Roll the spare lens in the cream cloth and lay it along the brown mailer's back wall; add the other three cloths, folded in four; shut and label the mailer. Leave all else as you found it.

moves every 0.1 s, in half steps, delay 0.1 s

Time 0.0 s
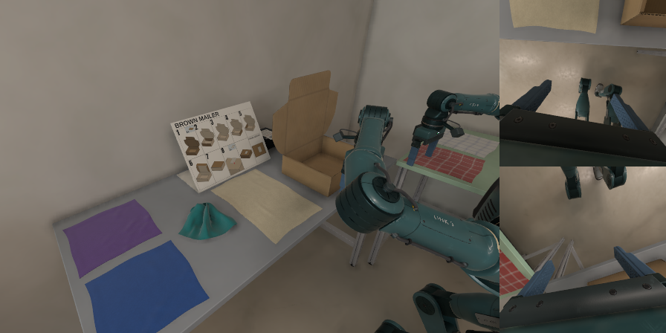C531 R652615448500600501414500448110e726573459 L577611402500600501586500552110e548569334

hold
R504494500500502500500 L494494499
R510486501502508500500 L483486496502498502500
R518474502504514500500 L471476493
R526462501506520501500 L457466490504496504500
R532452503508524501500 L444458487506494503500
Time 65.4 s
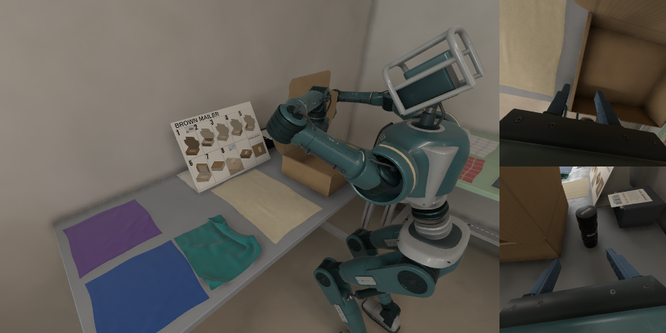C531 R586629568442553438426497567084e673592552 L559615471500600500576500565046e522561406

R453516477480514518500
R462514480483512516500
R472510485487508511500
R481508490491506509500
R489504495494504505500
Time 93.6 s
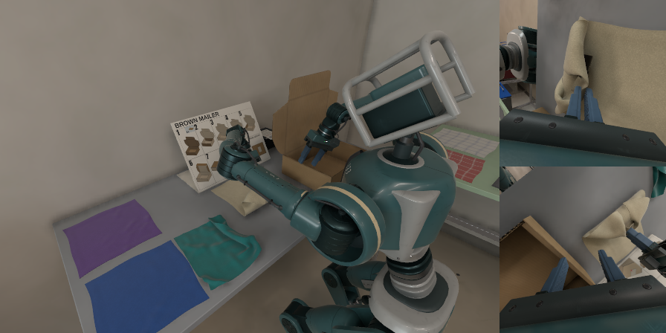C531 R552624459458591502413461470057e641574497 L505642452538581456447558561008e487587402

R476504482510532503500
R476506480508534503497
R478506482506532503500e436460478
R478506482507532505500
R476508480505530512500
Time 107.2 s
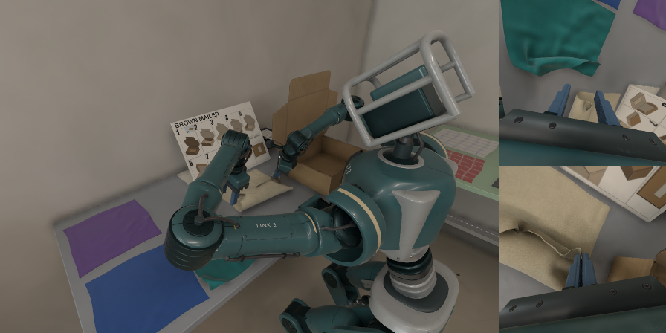C531 R523643470470588536521470593003e600581494 L479623408483597520437474573045e473577325

hold
hold
hold
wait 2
R500500500500500500511
hold
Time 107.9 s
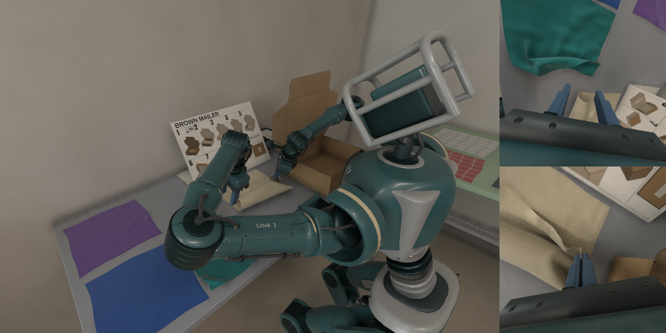C531 R523643470470588536521470593003e600581494 L479623409483597520437474573045e473577325

hold
hold
R502498500500500500512
R502496500
R504492500500500500510
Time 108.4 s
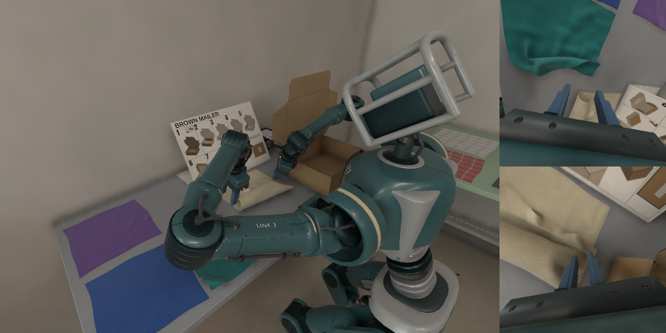C531 R523643470470588536521470593022e600581494 L479623409483597520437474573045e473577325

R506488499
R508482497500498500500
R510478495500494498500
R513470493499490494506
R519456490501484490500e516470496
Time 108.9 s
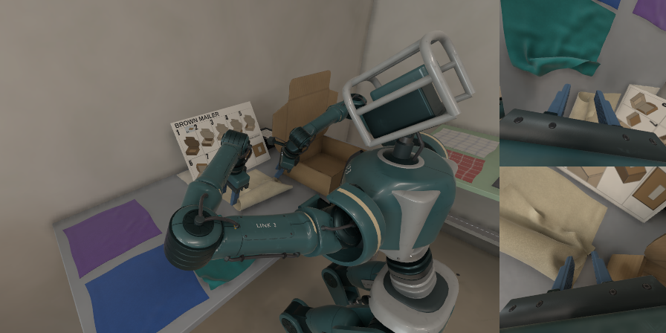C531 R525639469469588535518469593032e602579495 L479623409483597520437474573045e473577325

R521454490499478490504e526470499
R521458492495476494500
R519470494490474501500
R518482494486472505500
R518490496485474508505
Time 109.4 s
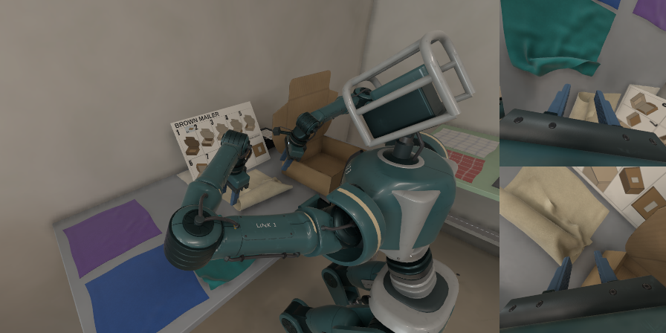C531 R531628467468591526497472596043e611574496 L479623408483597520437474573045e473577324

R518490496485474508500
R516488496485474508503
R516490496483474508500
R518490498483474508503
R518488496485474508500
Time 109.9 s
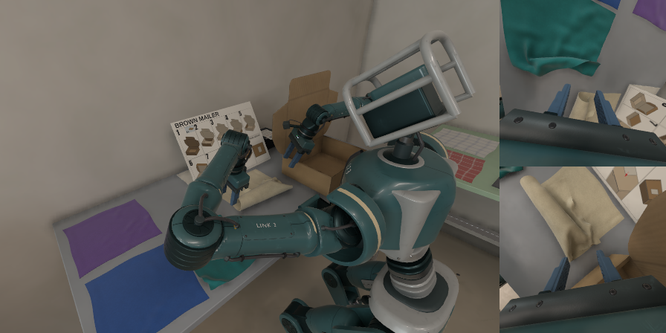C531 R536625466457590503474485595050e626580500 L479623408483597520437474573045e473577324

R518488496485474510503
R520490496483474510500
R520488496483474508503
R518488496485474508500
R518490496485476512504
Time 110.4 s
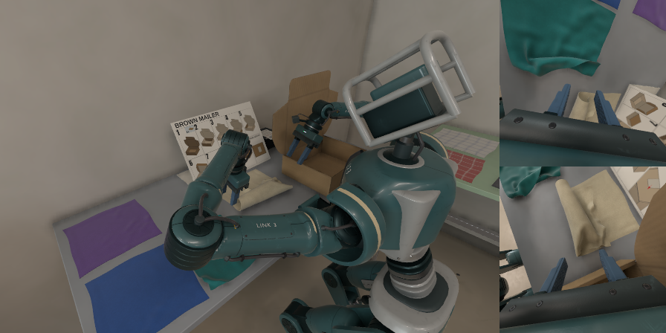C531 R541621465453585477451496587059e637588501 L479623409483597520437474573045e473577324

R516492498484482518500
R514492499482488520503
R514494499480492522500
R512496499482492522500
R510496499484494522500
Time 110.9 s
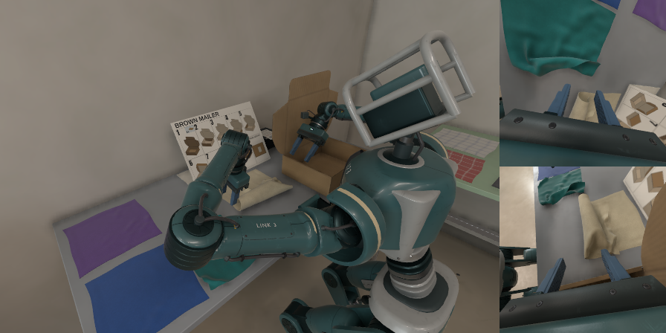C531 R545619465445571456438500579066e649596500 L479623408483597520437474573045e473577324

R508496499488496517504
R508498499491496511500
R504498500495498507500
hold
R500500500
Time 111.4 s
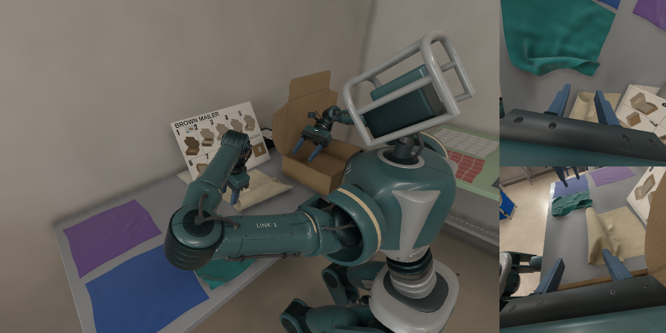C531 R547618465438558447435500576070e656601498 L479623409483597520437474573045e473577324

hold
hold
L507500509498500498503
L516500520493500495510
L525502532489500491500
L534504541485500487510e499460570
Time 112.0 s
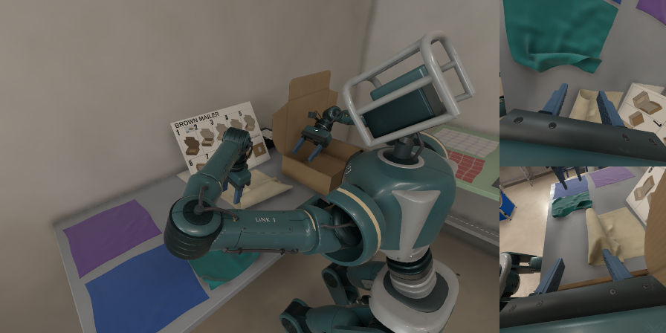C531 R547618465438558447435500576070e656601498 L481623412486598516436478574055e473575328

L541502552482500484500e503456588
L546502560480500484510
L548504561480500482500
L550504561480500482507
L548510559480500484500
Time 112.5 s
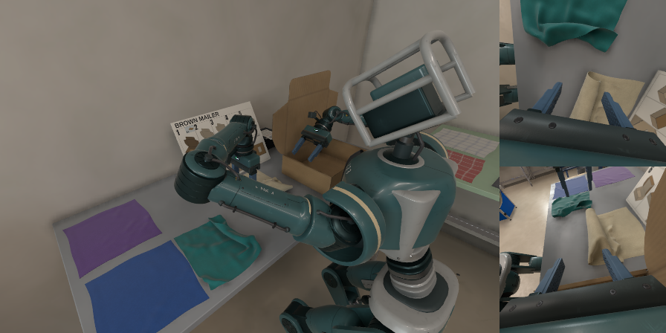C531 R547618465438558447435500576070e656601498 L493624427502600498435503576078e473566353

L544520556482500486500
L539534548484500485500e518512581
L537544545487500487500
L532546541489500489500
L530542535489500491500
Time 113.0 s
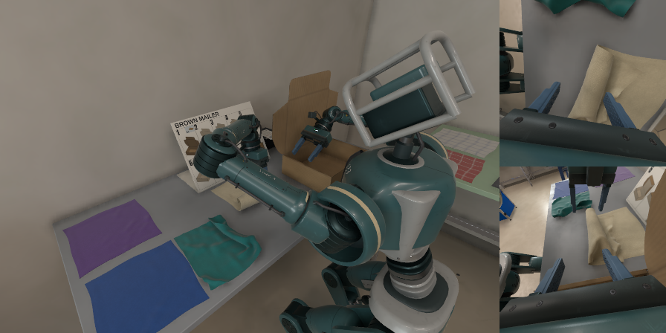C531 R547618465438558447435500576070e656601498 L505632441515597482436523574080e477568377

L521532524491500493500
L514522517495500494500
L507510509
hold
L500500500
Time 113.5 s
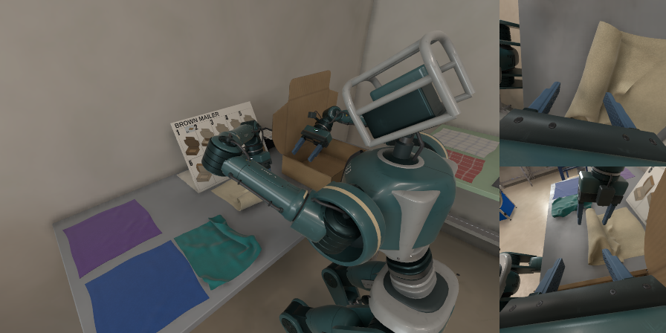C531 R547618465438558447435500576070e656601498 L509638447520595476438531572080e480574388

hold
hold
L496502504498500498500
L491506511496500498495
L486510518496500496500
L484512522493500495494
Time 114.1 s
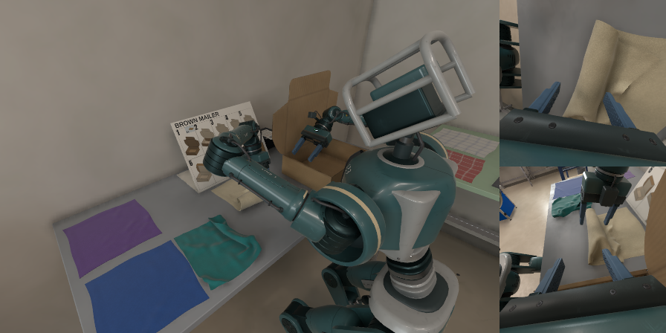C531 R547618465438558447435500576070e656601498 L507639448521594475438533571075e481575389

L489518515493500493500
L496526504493500495500
L502532496493500495500
L507532491493500495500
L507526491496500496500
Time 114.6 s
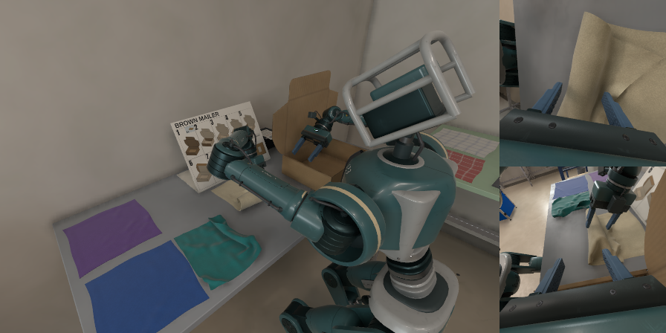C531 R547618465438558447435500576070e656601498 L506646450527591469440541569073e482581394

L506518495498500498500
L502510498498500498500
hold
hold
L500500500500500500496
hold
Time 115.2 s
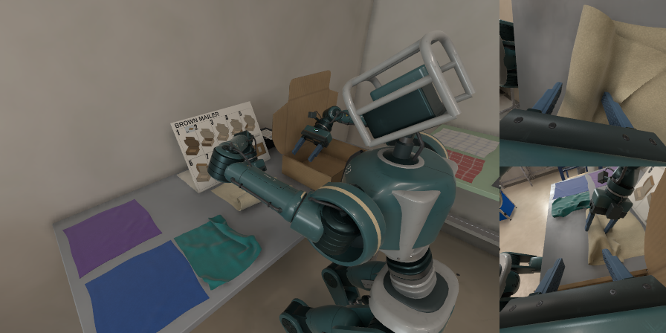C531 R547618465438558447435500576070e656601498 L507649449529590467441544568073e481584395

L500502500500500500496
L500500500500500500496
hold
L500500500500500500496
hold
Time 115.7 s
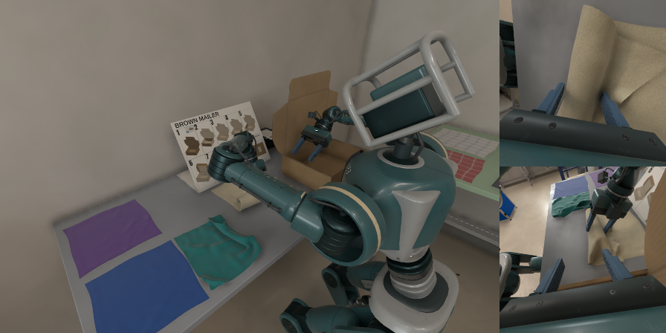C531 R547618465438558447435500576070e656601498 L507649449529590467441544568065e481584395

L500500500500500500496
hold
L500500500500500500496
hold
L500500500500500500496
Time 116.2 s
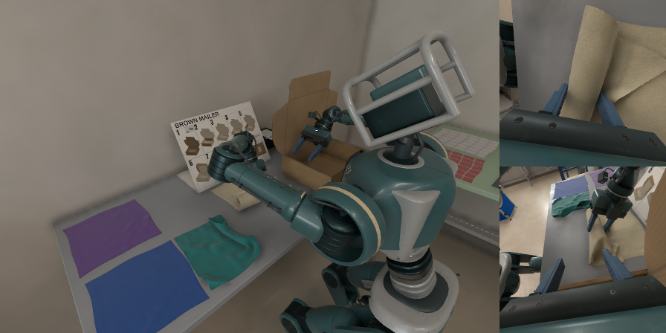C531 R547618465438558447435500576070e656601498 L507649449529590467441544568054e481584395

hold
L500500500500500500496
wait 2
L502500498507500505500
L502500498511500511500e496474484
L504500496518500514500
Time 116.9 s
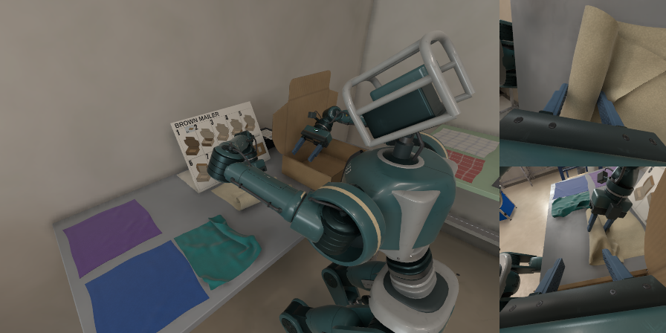C531 R547618465438558447435500576070e656601498 L507649449527591469441541569053e481583394

L505502493522500520500
L505502493526500521500
L503502494526500519500
L503502494524500520500
L503502494524500522500
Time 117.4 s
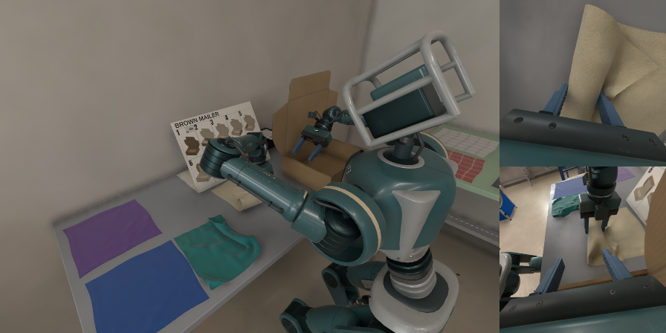C531 R547618465438558447435500576070e656601498 L508649448509599490435514575053e479574386

L503502494524500522500
L505502493524500520500
L503502494524500520500
L503502494524500522500
L503502494524500522500e516470496
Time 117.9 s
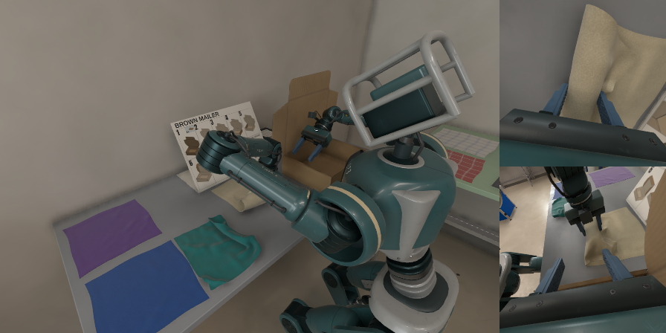C531 R547618465438558447435500576070e656601498 L509649447488598514436481574053e479566380

L503502494524500522500
L503502494524500520500
L503500494522500520500
L504500496518498516500
L502500498513498511500
